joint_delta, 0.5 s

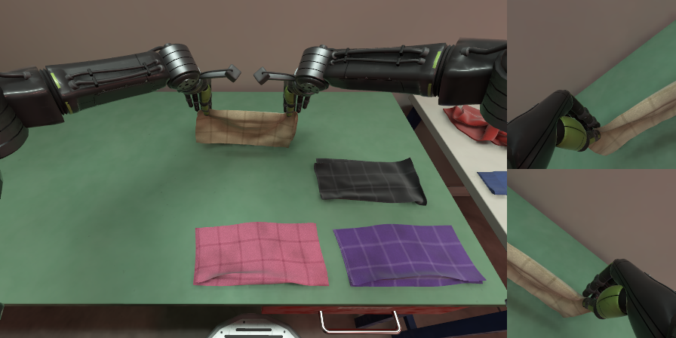R joints 101 21 -117 77 65 -49 71, 653 -96 968, 7 1 -100, 100 2 7, 0, tips 15 39 125, 21 52 126, 3 49 126, -13 47 122, -28 49 110. L joints 92 28 -101 79 56 -58 65, 655 132 971, 7 1 -100, -100 -2 -7, 0, tips 14 -37 125, 21 -50 125, 4 -49 125, -12 -47 122, -28 -49 109. Torso joints 441. Base. Head 0 52. Camera 103 0 1403, 62 0 -79, 0 -100 0

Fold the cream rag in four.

R483555478678323454688500t503521492i499489496m501494497r500500500l500501500 L470565470676362469655500t503480493i499511496m500504498r500501500l500499500 B500500500 E500500
